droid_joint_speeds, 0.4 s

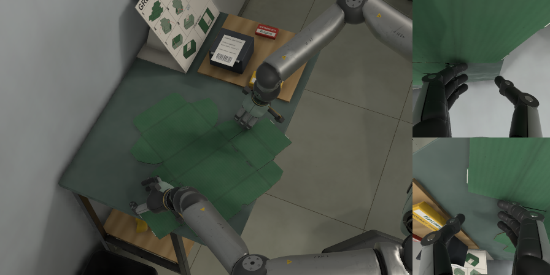R joints 100 25 -122 89 -66 -9 78, 620 -214 830, 25 -21 -95, 26 96 -14, 62, tips 0 -40 145, 23 38 146, 0 39 147, -23 39 147. L joints 85 30 -113 71 -23 -23 17, 810 191 837, 74 -9 -67, 24 96 14, 50, tips 0 35 145, 23 -33 147, 0 -33 147, -23 -33 147. Torso joints 700. Base. Camera 284 731 2371, 24 -45 -86, -92 -40 -5

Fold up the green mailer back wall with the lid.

[0.01, 0.01, -0.02, 0.02, 0.06, -0.01, -0.18, 0.51, 0.000, 0.000, 0.000, 0.000, 0.003, 0.001, 0.000, 0.000, 0.000, 0.000, 0.000, 0.000, 0.10, 0.12, 0.10, 0.29, -0.65, -0.08, 0.41, 0.61, 0.000, 0.000, 0.000, 0.000, 0.000, 0.000, 0.000, 0.000, 0.000, 0.000, 0.000, 0.000, 0.004, 0.000, 0.000, 0.000]
